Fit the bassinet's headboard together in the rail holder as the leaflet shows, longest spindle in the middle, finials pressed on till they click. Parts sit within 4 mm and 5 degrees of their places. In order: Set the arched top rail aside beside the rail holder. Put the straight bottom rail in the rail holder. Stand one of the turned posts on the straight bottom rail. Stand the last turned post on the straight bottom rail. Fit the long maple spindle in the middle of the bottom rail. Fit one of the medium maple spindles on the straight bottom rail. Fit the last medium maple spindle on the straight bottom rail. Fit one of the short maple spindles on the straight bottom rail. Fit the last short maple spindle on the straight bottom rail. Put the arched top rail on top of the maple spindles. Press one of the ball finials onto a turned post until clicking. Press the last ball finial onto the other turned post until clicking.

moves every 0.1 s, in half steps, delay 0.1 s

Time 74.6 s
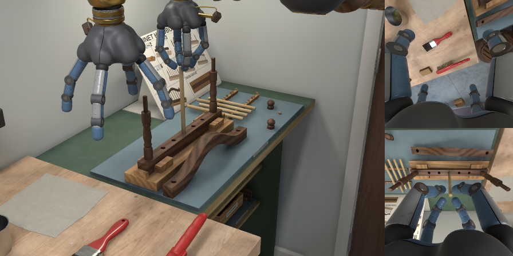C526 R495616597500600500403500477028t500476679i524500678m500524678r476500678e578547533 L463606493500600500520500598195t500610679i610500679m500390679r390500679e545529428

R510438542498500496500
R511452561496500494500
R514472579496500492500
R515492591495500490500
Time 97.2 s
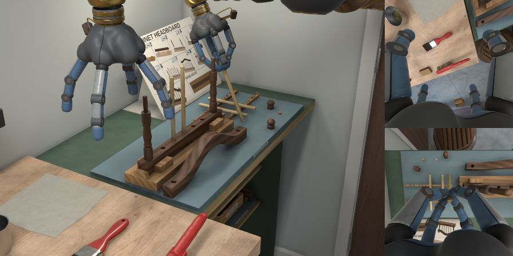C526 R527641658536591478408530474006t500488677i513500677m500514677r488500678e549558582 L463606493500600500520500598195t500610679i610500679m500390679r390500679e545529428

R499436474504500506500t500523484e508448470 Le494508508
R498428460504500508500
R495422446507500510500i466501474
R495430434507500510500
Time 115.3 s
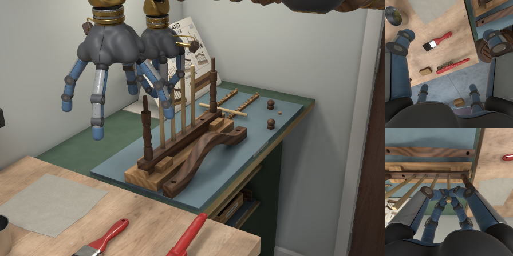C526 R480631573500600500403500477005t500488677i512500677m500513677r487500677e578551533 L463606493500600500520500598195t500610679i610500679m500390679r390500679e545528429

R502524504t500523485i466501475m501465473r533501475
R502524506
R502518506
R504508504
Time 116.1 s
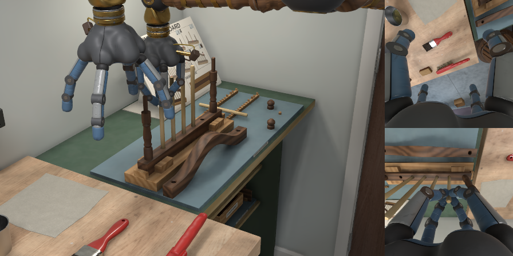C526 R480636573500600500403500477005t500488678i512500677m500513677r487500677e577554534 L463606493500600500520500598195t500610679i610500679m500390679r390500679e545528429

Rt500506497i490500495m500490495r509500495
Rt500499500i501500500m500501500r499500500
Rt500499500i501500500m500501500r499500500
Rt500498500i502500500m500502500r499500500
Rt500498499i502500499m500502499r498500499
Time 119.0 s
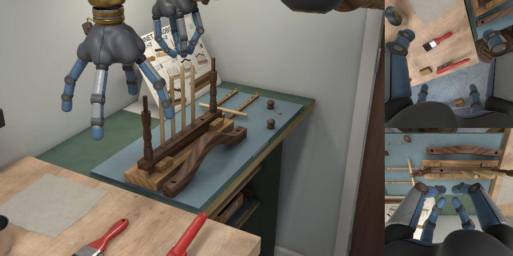C526 R495617620515598491404512477027t500477679i523500679m500524679r476500679e561540555 L463606493500600500520500598195t500610679i610500679m500390679r390500679e545528428

R526566581496500492500
R526568581496500492500
R526568581496500492500
R526568581496500492500
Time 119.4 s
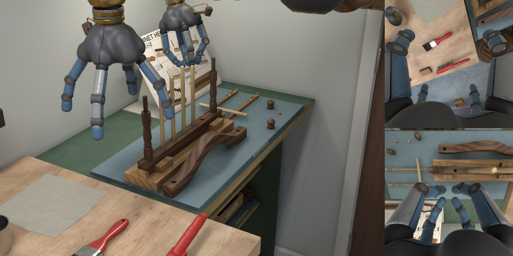C526 R501632637522597487405518476027t500477679i523500679m500524679r476500679e554549569 L463606493500600500520500598195t500610679i610500679m500390679r390500679e545529428

R526568581496500492500
R526570581494500492500
R526570579496500492500
R526570579496500492500
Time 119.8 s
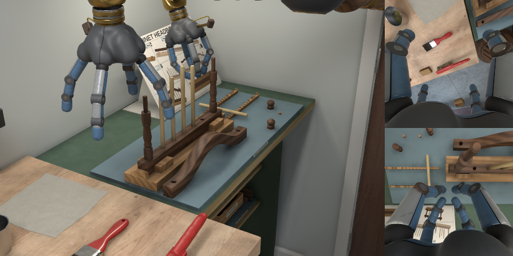C526 R506647655528594482406524475027t500477679i523500679m500524679r476500679e549559586 L463606493500600500520500598195t500610679i610500679m500390679r390500679e545529428

R526572575496500494500
R524572567496502496500
R519570553498502496500
R514560537498500498500
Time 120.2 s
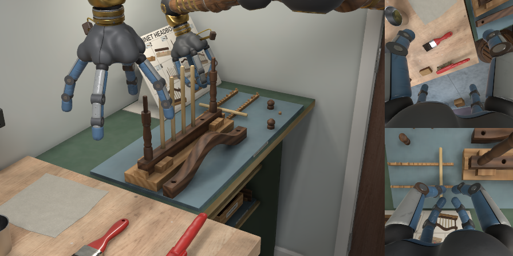C526 R511663670534592479408528474027t500477679i523500679m500524679r476500679e547569604 L463606494500600500520500598195t500610679i610500679m500390679r390500679e545529428

R509548526
R507532514500500500500
R504520506
hold
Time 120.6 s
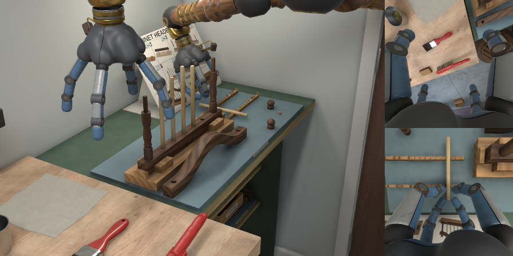C526 R513674676536591477408530474027t500477679i523500679m500524679r476500679e548576613 L463606493500600500520500598195t500610679i610500679m500390679r390500679e545529428

hold
hold
hold
hold
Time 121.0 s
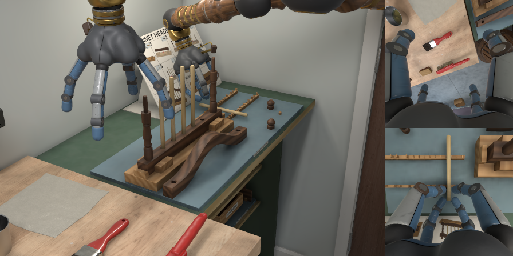C526 R513675676536591478408530474027t500477679i523500679m500524679r476500679e548577614 L463606493500600500520500598195t500610679i610500679m500390679r390500679e545529428

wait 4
R504512502
R504526502
R504534502
R504532502
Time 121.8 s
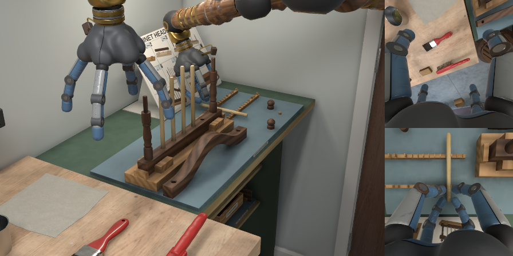C526 R513678676536591478408530474027t500477679i523500679m500524679r476500679e548578614 L463606493500600500520500598195t500610679i610500679m500390679r390500679e545529428

R504528502
R502522502
R502512502
hold
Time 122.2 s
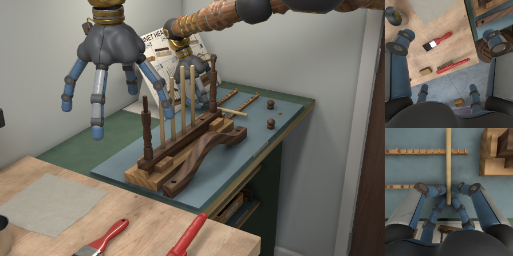C526 R513685676536591478408530474027t500477679i523500679m500524679r476500679e549582617 L463606493500600500520500598195t500610679i610500679m500390679r390500679e545529428

Rm500501500
hold
Rt500502500i498500500m500497500r502500500
R504500500t500505500i496500500m500496500r504500500
Rm500495500
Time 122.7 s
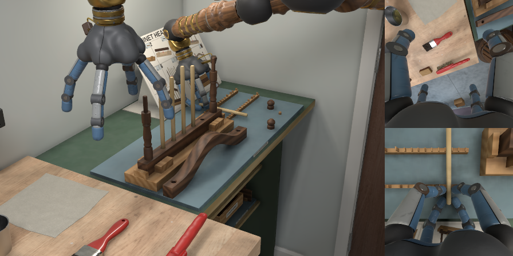C526 R513685677536591478408530474025t500478679i523500679m500522679r477500679e549582617 L463606493500600500520500598195t500610679i610500679m500390679r390500679e545529428

Rt500505500i495500500m500495500r504500500
Rt500499500i501500500m500495500r504500500
Ri501500500m499500500r504500501
Rt500502499i498499499m499498499r501500500
Rt500504499i495500498m499496498r502500498
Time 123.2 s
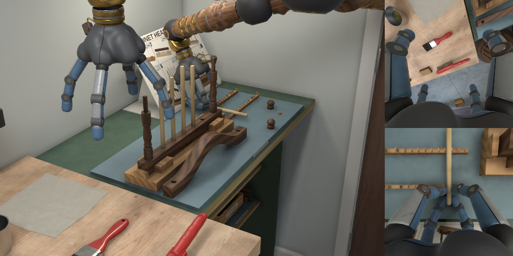C526 R513685676536591478408530474019t500480679i521500679m501518680r481500679e549582617 L463606493500600500520500598195t500610679i610500679m500390679r390500679e545529428

R504498502
R504488502r502501498
R504474500i496498499
R506464498
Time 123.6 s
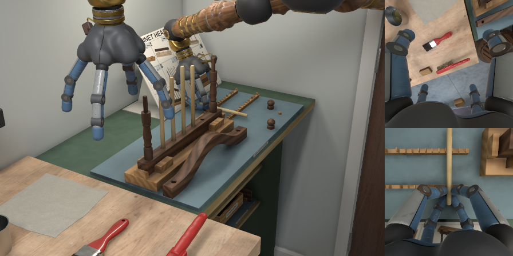C526 R513684677536591478408530474017t500481679i519501678m501518679r482499678e549582616 L463606493500600500520500598195t500610679i610500679m500390679r390500679e545529428

R510456495
R516446493
R521436489
R527432485
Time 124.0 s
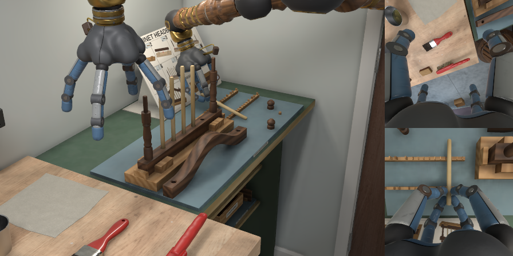C526 R515675675535591478408529474015t500482679i518501679m500516679r483500678e548576611 L463606493500600500520500598195t500610679i610500679m500390679r390500679e545529428

R535432480t500503499r501500500
R543436478
R547440474i498500499
R551450471m500498499r501500500
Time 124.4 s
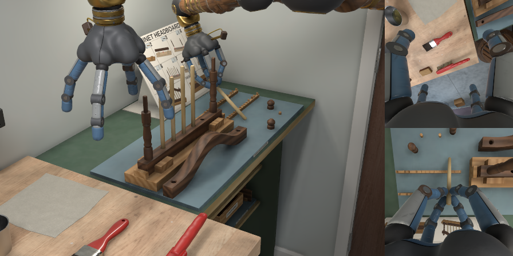C526 R522661671535591478408529474012t500484678i517500678m500515678r484500678e547568599 L463606493500600500520500598195t500610679i610500679m500390679r390500679e545529428

R551458471
R547470476e508494462
R537478482e507502474
R522490491
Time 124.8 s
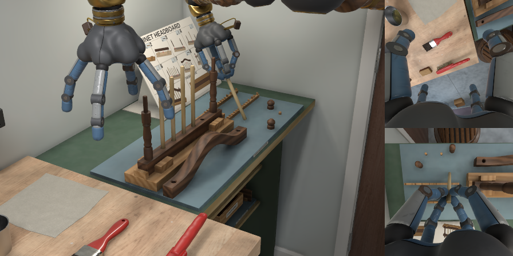C526 R532651665535591478408529474011t500484678i516500678m500515678r484500678e549563587 L463606493500600500520500598195t500610679i610500679m500390679r390500679e545529428

hold
R504500502m501499500
hold
R504498502t500503498i496500498m501496498r504500498
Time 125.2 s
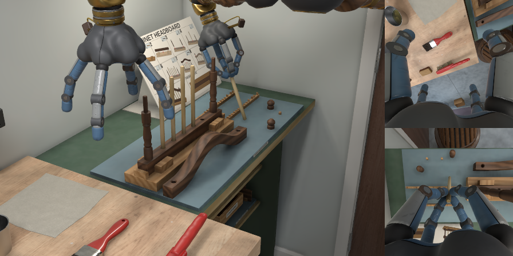C526 R534650663535591478408530474011t500484678i516500678m500515678r484500678e549563585 L463606493500600500520500598195t500610679i610500679m500390679r390500679e545529428

R502492502t500511494i485500491m500484491r515500491
R502486500t500519488i473501482m500472481r527500482
R502474494t500523484i468501476m499467475r532500476
R501462486502500502500
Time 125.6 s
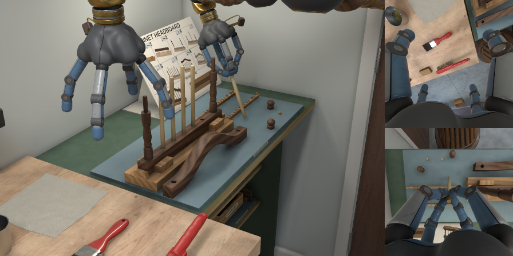C526 R534649663536591478408530474007t500486677i513499676m501513677r487501676e549562585 L463606493500600500520500598195t500610679i610500679m500390679r390500679e545528428

R499448474502500504500r530499477
R498438460504500506500
R495432446507500510500
R493434434507500510500
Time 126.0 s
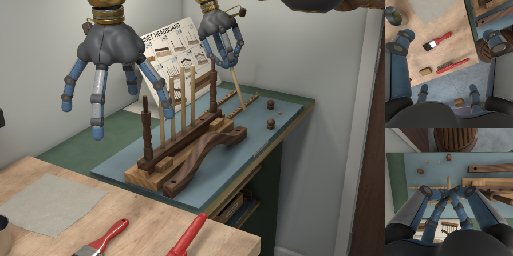C526 R533638658533592480407527475006t500487676i513499676m501512677r488501676e551555577 L463606493500600500520500598195t500610679i610500679m500390679r390500679e545528428

R490436428507500510500
R492440426507498512500
R492446422507500512500
R490452418507500512500
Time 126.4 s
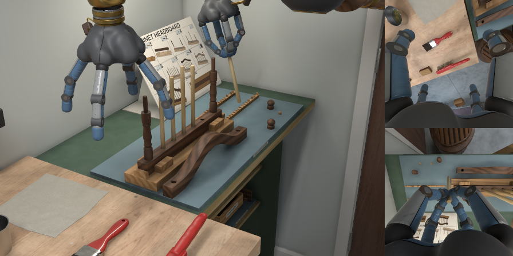C526 R531624642524596485405520476006t500487676i513499676m501512677r488501676e559546559 L463606493500600500520500598195t500610679i610500679m500390679r390500679e545528428

R488466417507500512500
R482478419507500514500
R472498431507500514500t500521486i468502476m499468476
R463512448509500514500
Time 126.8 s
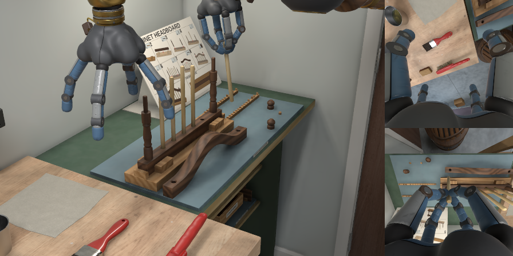C526 R527617624514599491403512477006t500487676i513499676m501512677r488501676e571541541 L463606493500600500520500598195t500610679i610500679m500390679r390500679e545528428

R454526472509500514500
R452532493507500514500
R456532510505500512500
R467526518503500510500
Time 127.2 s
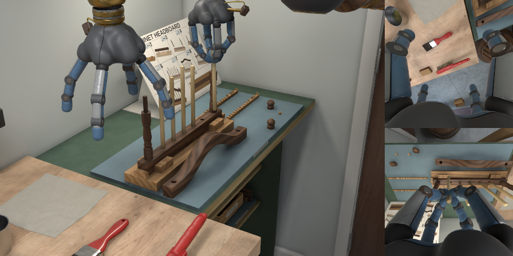C526 R517622616505600498403504477006t500487676i513500676m501512677r488501676e576546535 L463606493500600500520500598195t500610679i610500679m500390679r390500679e545528429

R481516517502500506500
R491508511502500504500
hold
R502500502
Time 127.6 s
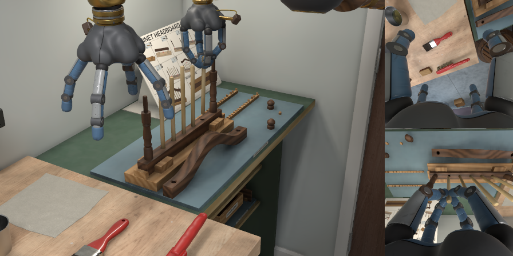C526 R511626619501600500403501478006t500487676i513500676m501512677r488501676e574549537 L463606494500600500520500598195t500610679i610500679m500390679r390500679e545528428

R502500502500500502500
hold
hold
R504502502
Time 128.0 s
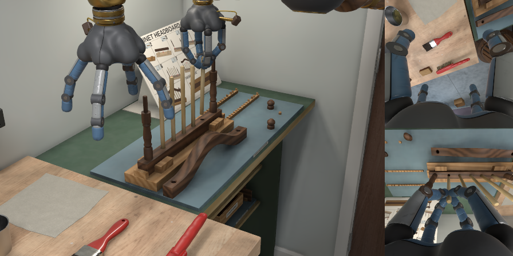C526 R510626619500600500403500478006t500487676i513500676m501512677r488501676e574549537 L463606493500600500520500598195t500610679i610500679m500390679r390500679e545528428

R504506502
R504510500i468502475m498469477r531499476
R504510500
R504508500
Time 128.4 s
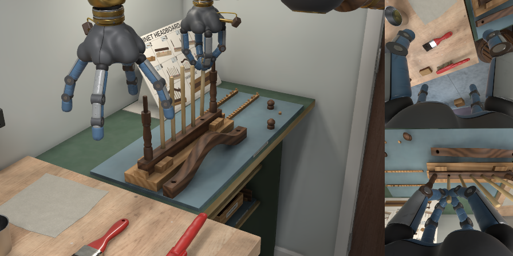C526 R510628619500600500403500478006t500487676i513500676m501512677r488501676e574550537 L463606493500600500520500598195t500610679i610500679m500390679r390500679e545528428

R504504502
R504504502
R504508502
R502512502
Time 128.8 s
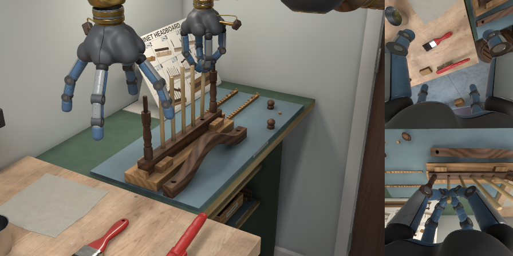C526 R511629619500600500403500478006t500487676i513500676m501512677r488501676e575551536 L463606493500600500520500598195t500610679i610500679m500390679r390500679e545528428

R502516504
R500520506
R498524506
R496524506
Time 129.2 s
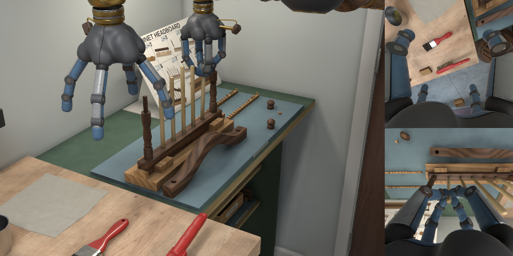C526 R510633619500600500403500478006t500487676i513500676m501512677r488501676e574553537 L463606493500600500520500598195t500610679i610500679m500390679r390500679e545528428

R498518506
R500510504
hold
hold
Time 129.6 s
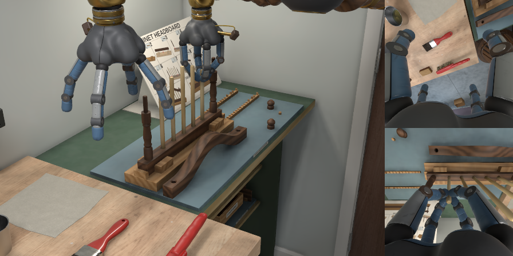C526 R509637620500600500403500478005t500487676i513500676m501512677r488501676e573555538 L463606493500600500520500598195t500610679i610500679m500390679r390500679e545528428

hold
Rt500515491i475502482m499476484r525499483
Rt500505497i491501495m499491495r509500495
Rt500499500i501500500m500501500r499500500
Rt500499500i501500500m500501500r499500500
Rt500498500i501500500m500501500r499500500
